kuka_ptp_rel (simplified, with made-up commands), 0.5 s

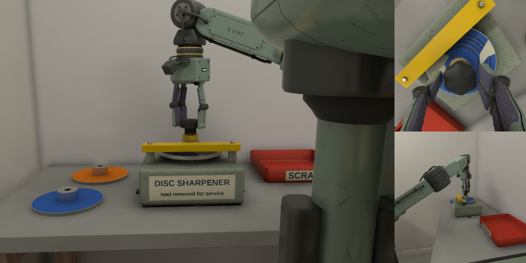R joints 13 120 -78 69 -65 110 -77, 710 250 182, 0 0 -100, 64 77 0, 56. Torso joints 605. Camera -129 240 304, 98 -1 -18, -1 -100 0

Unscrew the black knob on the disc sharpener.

PTP_REL {A1 0.02, A2 1.33, A3 -1.97, A4 -0.46, A5 1.87, A6 -0.87, A7 58.62}
